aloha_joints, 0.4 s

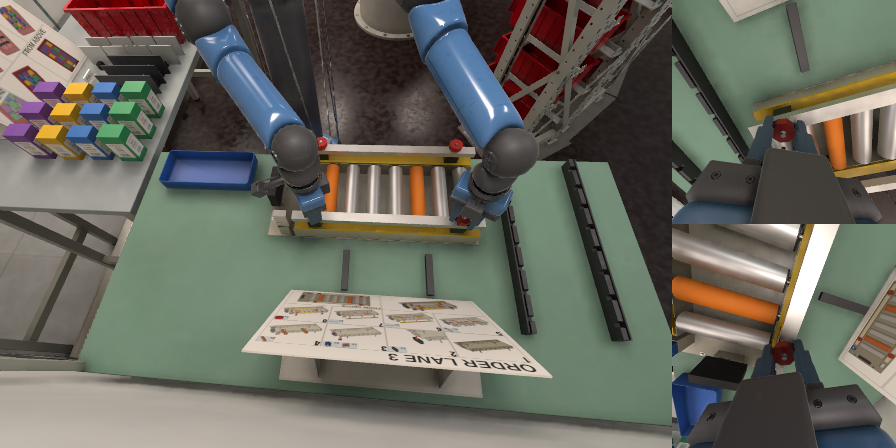R joints -27 40 46 0 -86 -79, 591 45 112, 0 0 -100, 96 28 0, 29. L joints 16 48 30 0 -78 -54, 656 374 113, 0 0 -100, -63 -78 0, 31. Torso joints 827. Base. Camera 929 99 730, -44 -1 -90, 11 99 -6
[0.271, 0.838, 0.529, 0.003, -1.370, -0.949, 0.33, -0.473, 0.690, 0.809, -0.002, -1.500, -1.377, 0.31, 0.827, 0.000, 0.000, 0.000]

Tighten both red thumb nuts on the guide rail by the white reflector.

[0.272, 0.846, 0.513, 0.003, -1.361, -0.968, 0.22, -0.472, 0.694, 0.800, 0.000, -1.496, -0.522, 0.21, 0.827, 0.000, 0.000, 0.000]
